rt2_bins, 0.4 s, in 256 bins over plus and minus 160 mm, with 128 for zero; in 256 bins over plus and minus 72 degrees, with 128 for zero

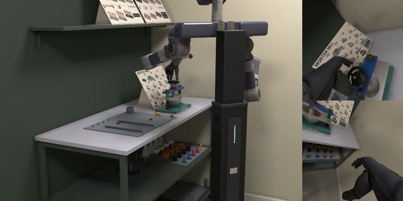R 354 -399 151, 0 0 -100, 100 0 0, 84, tips 15 -3 124, 23 96 125, 7 96 125, -10 40 66, -22 39 60. L 604 -1 213, 0 1 -100, -100 -7 0, 96, tips 15 9 124, 24 -104 125, 6 -103 125, -10 -41 60, -21 -39 55. Base. Camera -1967 1197 644, 91 -36 -20, -37 -93 -1

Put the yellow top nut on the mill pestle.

0 128 128 128 128 128 128 32 128 128 128 128 128 128 128 128 128 128 128 128 128 128 128 128 128 129 128 128 128 1 128 128 128 128 128 128 129 128 128 128 129 133 128 127 130 128 128 128
